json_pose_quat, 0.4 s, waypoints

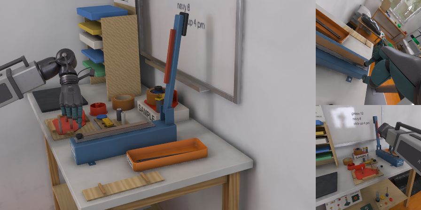R 458 -347 906, 0 0 -100, -57 -82 0, 14, tips 12 24 121, 16 72 123, 7 33 77, -8 29 69, -18 31 61. Base. Camera -314 -1432 1444, 69 63 -35, 66 -75 -4
{"arm": {"position": [0.458, -0.347, 0.906], "rotation": [0.002, 0.955, -0.296, 0.002], "gripper": 0.014, "thumb": [0.012, 0.024, 0.121], "index": [0.016, 0.072, 0.123], "middle": [0.007, 0.033, 0.077], "ring": [-0.008, 0.029, 0.069], "little": [-0.018, 0.031, 0.061]}, "base": [0.000, 0.000, 0.000]}

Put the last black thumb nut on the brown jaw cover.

{"arm": {"position": [0.521, -0.276, 0.900], "rotation": [0.002, 0.976, -0.220, -0.001], "gripper": 0.016, "thumb": [0.014, 0.023, 0.122], "index": [0.015, 0.072, 0.123], "middle": [0.006, 0.035, 0.084], "ring": [-0.008, 0.031, 0.078], "little": [-0.018, 0.031, 0.069]}, "base": [0.000, 0.000, -0.001]}
